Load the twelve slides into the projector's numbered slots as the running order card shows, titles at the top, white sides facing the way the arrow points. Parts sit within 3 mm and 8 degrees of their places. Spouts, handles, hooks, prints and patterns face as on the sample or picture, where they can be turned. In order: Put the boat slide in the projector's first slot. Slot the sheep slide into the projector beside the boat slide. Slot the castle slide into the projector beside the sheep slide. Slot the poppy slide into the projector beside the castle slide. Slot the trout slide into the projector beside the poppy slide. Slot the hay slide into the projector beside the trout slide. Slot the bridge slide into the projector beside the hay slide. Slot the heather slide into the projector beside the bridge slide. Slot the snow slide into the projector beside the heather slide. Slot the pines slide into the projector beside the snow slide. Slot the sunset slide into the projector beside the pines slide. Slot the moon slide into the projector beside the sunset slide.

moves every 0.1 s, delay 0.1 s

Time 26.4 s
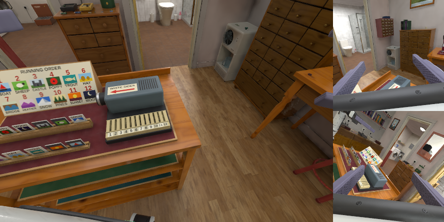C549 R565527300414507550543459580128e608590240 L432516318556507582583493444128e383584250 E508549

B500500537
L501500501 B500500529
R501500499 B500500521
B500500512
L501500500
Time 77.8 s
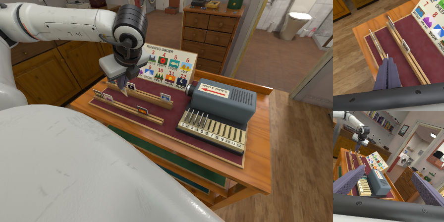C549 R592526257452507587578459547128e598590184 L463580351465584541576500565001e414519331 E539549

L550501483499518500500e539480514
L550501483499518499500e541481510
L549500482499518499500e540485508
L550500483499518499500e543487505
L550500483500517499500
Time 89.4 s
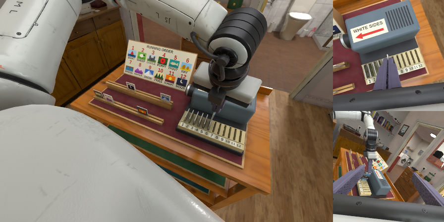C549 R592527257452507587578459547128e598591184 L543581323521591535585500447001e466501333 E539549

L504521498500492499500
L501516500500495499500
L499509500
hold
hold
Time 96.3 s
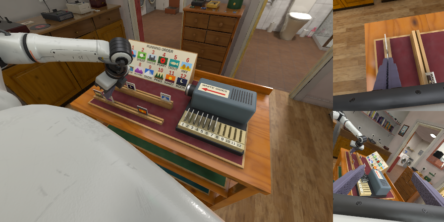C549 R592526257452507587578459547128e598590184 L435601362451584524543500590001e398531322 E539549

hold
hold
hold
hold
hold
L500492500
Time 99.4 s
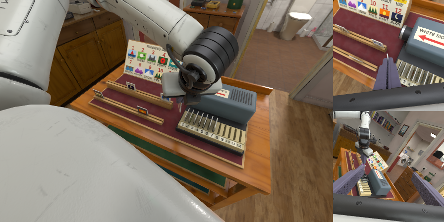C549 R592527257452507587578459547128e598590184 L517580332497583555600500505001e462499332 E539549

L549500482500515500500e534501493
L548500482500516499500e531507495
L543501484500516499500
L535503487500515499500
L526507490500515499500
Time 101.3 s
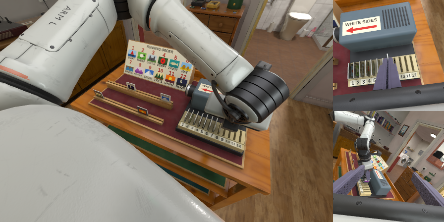C549 R592527257452507587578459547128e598591184 L549590320524584549590500456001e478507331 E539549

L500503500
L499506500
L499509500
L500510500
L500511499
L500510500
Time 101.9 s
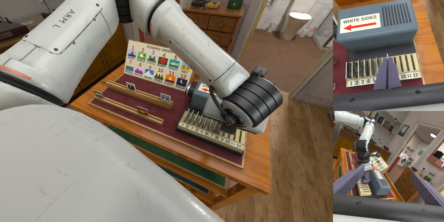C549 R592527257452507587578459547128e598591184 L549594320524584549590500456001e480510332 E539549

L500509500
L500507500500500500510
L500504500500500500507
hold
hold
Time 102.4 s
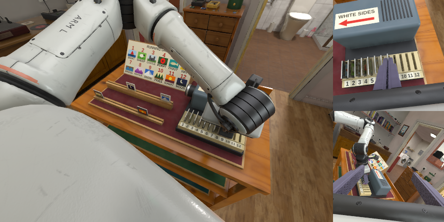C549 R592527257452507587578459547128e598591184 L549597320524584549590500456001e480511332 E539549

hold
L500500500
hold
hold
hold
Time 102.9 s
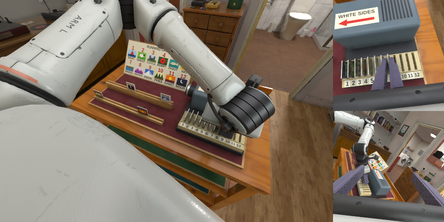C549 R592527257452507587578459547128e598591184 L549597320524584549590500456007e481511332 E539549

hold
hold
L500492500e498492498
L500483500500499500500
L499478500500497500500
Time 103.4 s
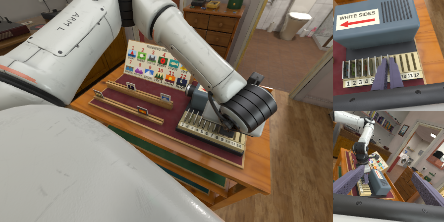C549 R592527257452507587578459547128e598591184 L549594320523584549590500457007e480509331 E539549

L498479502500495500511
L493485506499489500500
L489492509499484500500
L483497513499481501500
L478499517499480501500
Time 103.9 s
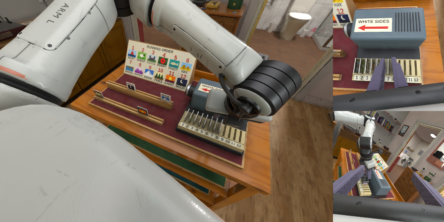C549 R592527257452507587578459547128e598591184 L544587324511585552598500479018e479506331 E539549

L475500519499480500500e490498503
L474501519499481500500
L475500519500481500500
L475500520500480500500
L474500520499480500500
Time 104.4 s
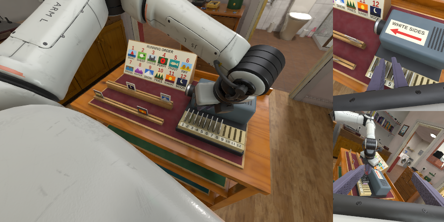C549 R592527257452507587578459547128e598591184 L530587334492585552599499516018e472506333 E539549

L474500519499481500500
L475500519499481500500
L475500519499481500500
L475500519499481500500
L474500519499480500500e486502503
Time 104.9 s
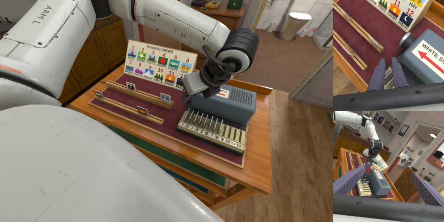C549 R592527257452507587578459547128e598591184 L516587345475587543586500550018e463508336 E539549

L474501519500480500500e486501502
L475502519500481500500
L477503518499481500500
L479505516499481500500
L482506513500481500500
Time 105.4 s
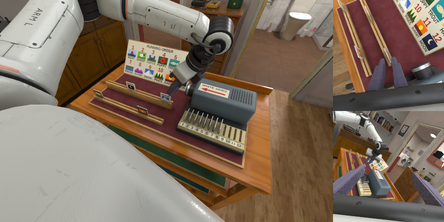C549 R592526257452507587578459547128e598590184 L503588355462587530562500579018e456510338 E539549

L486506509500482499500
L492504506500487499500
L496502503500492500500
L499501501500496500500
hold
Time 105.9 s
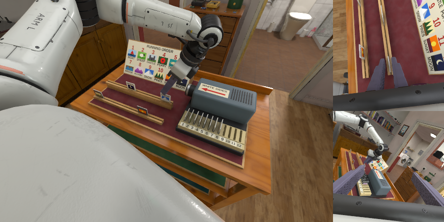C549 R592526257452507587578459547128e598590184 L498590357457588521543500590018e455512338 E539549

hold
L500505499
L500511499
L501514500
L501513500500500500482
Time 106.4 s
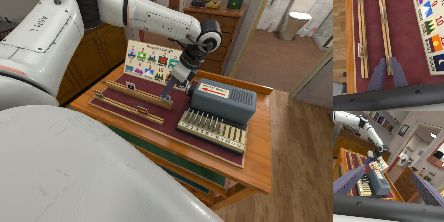C549 R592526257452507587578459547128e598590184 L499594357457588521543500590018e456514339 E539549

L500510500
L500506500
hold
hold
hold
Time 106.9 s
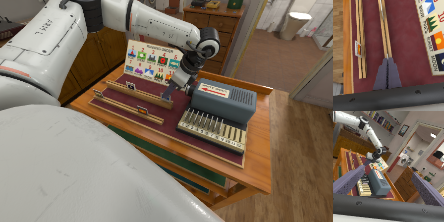C549 R592526257452507587578459547128e598590184 L499597357457588521543500590001e456516339 E539549

L500500500
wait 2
L500492500
L500483500500501500500
L500474500500504500500
L500469500500508500500
L504472498500514500500e494483495
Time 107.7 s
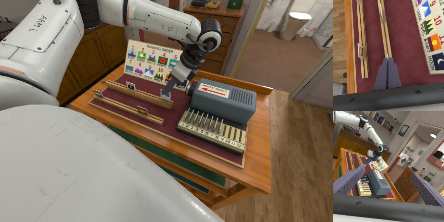C549 R592526257452507587578459547128e598590184 L499588357458588523547500588001e453511338 E539549

L509480494500518500500
L516490489500519501500
L522496484500519501500
L527499480500519500500
L529500479500519499500
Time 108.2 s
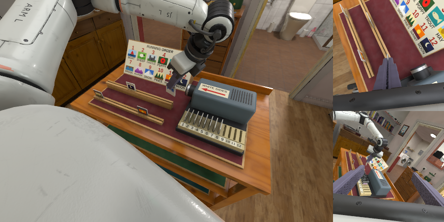C549 R592527257452507587578459547128e598590184 L507581352467588535574500567001e457506336 E539549

L530501478500519500500
L530500478500519500500
L531500477500519500500
L531500478499519500500e519495494
L531500478499520500500e519495493
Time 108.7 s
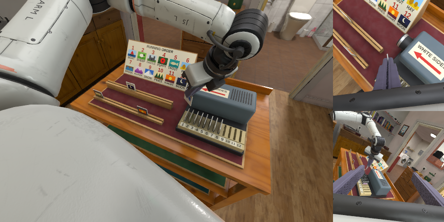C549 R592526257452507587578459547128e598590184 L523581339482587545593500536001e468504334 E539549

L531500477500520499500
L530500477500519499500
L530500478500519500500
L531500478500519500500
L530501478499519499500
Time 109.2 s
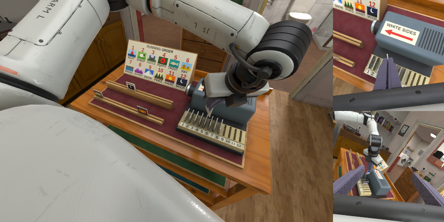C549 R592526257452507587578459547128e598590184 L540581327499587549600501500001e478504330 E539549

L526502481499519499500
L521504485500519500500
L515510488500519500500
L510517492500517499500e497506504
L504518497500511499500
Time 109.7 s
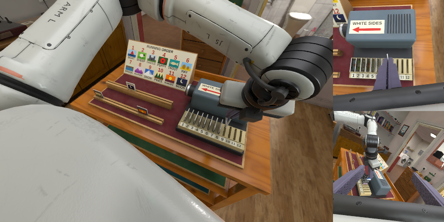C549 R592526257452507587578459547128e598590184 L552584318516588545594501465001e481506330 E539549

L501514499500506500500
L500507500499503500500
hold
hold
L500501500500500500500
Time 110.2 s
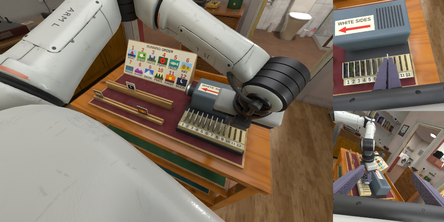C549 R592526257452507587578459547128e598590184 L553589318521588543590500457001e480508331 E539549

hold
hold
L500503500
L501506500
L501509500
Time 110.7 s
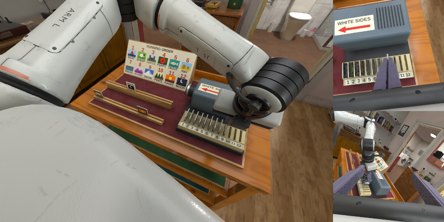C549 R592526257452507587578459547128e598590184 L553590318521588543590500457001e481509331 E539549

L500510500
L500511500
L500511500
L500509500
L500507500500500500510
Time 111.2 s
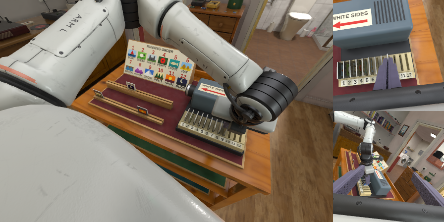C549 R592526257452507587578459547128e598590184 L553596318521588543590500457001e482512331 E539549

L500504500500500500507
L500502500
hold
hold
hold
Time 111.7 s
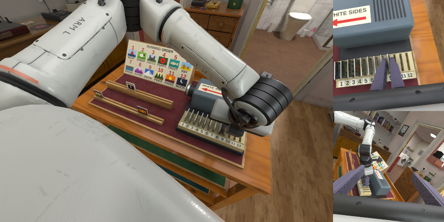C549 R592526257452507587578459547128e598590184 L553597318521588543590500457011e483512331 E539549

hold
hold
hold
hold
hold
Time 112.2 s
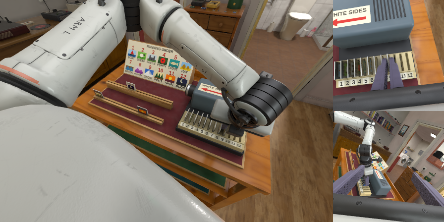C549 R592526257452507587578459547128e598590184 L553597318521588543590500457007e483512331 E539549

hold
hold
L500491500
L500482500
L499478501500502500500
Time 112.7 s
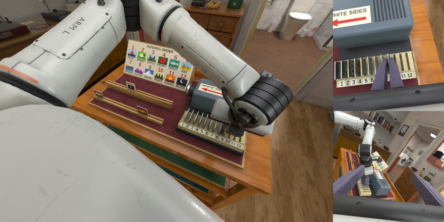C549 R592526257452507587578459547128e598590184 L553594318521588543590500457007e481511331 E539549

L496479502500505500511
L488485505500509500500
L479491509500512500500e463494510
L467496513499514501500e447498513
L457499517499515501500e433505513
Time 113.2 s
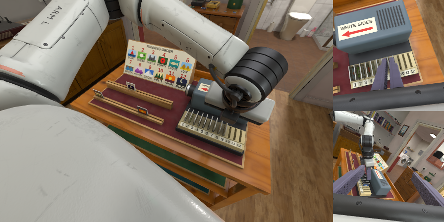C549 R592526257452507587578459547128e598590184 L546586321527588539582500443016e464507335 E539549

L452501519499515501500e426511508
L451500519500515501500e420515501
L451500519500515501500e418521492
L451500520500515501500e420525482
L450500520499515501500
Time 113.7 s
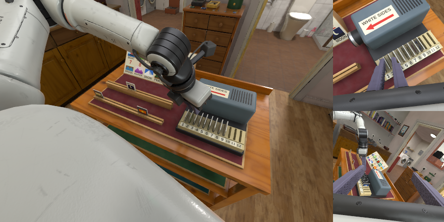C549 R592527257452507587578459547128e598591184 L520586331536589529563500422018e420517334 E539549

L450500519499515501500
L450500519500515501500
L450500520501515502500
L450500520500515502500
L450500520500515502500
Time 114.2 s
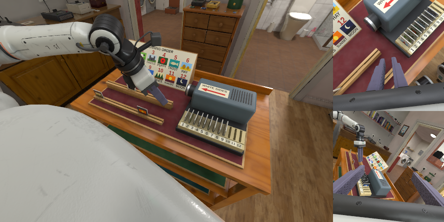C549 R592526257452507587578459547128e598590184 L493586341542589517538500408018e390537312 E539549

L450501520501515502500e480524469
L450501519501515502500e487521475
L450500519500515502500e492516482
L450500520500516502500e496508490
L450501520500516502500e498504495
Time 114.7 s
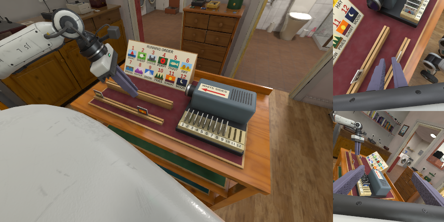C549 R592527257452507587578459547128e598591184 L465587351544590504510500401018e383548299 E539549

L450501520501515502500e500501499
L449502520501515502500e501499502
L450504520501515502500e502495506
L453508519500515502500e504491511
L456512518501515503500e505490513
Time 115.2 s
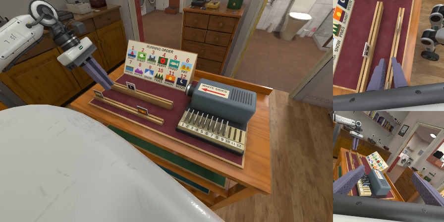C549 R592527257452507587578459547128e598590184 L438588362543590492481500402018e383547300 E539549

L464514515501515503500e506491513
L473514511501514503500
L483510507501511502500
L491506504501507502500
hold
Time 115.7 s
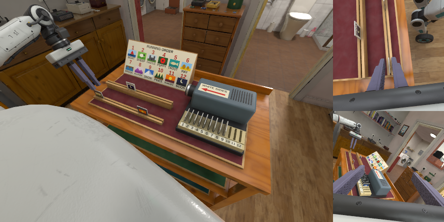C549 R592526257452507587578459547128e598590184 L423594367538591483458500409018e385543306 E539549

L499501501500501501500
hold
L500500500
L500501500
L500506500
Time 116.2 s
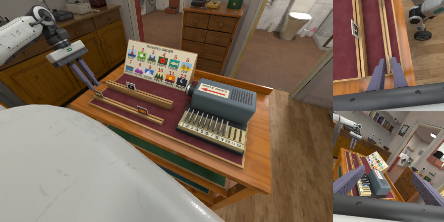C549 R592526257452507587578459547128e598590184 L423595368537591482456500410018e386542306 E539549

L501511500
L501514500
L500514500500500500482
L500511500
L500506500
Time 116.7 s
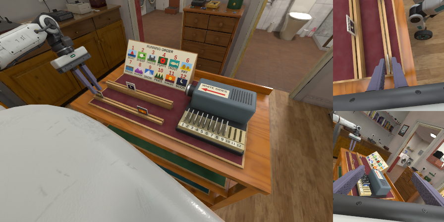C549 R592526257452507587578459547128e598590184 L423601368537591482457500410018e385542306 E539549

hold
hold
hold
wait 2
L500491500
L500481500500499500500
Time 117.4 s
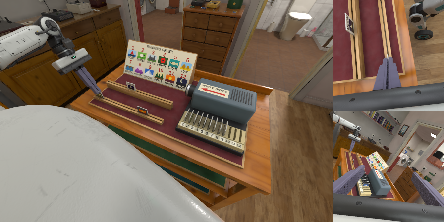C549 R592526257452507587578459547128e598590184 L423601368537591482457500410001e385542306 E539549

L501469500500497500500
L501461500500494500500
L503462499500491500500
L508470497500489500500e499505497
L518481493499487500500e498510494
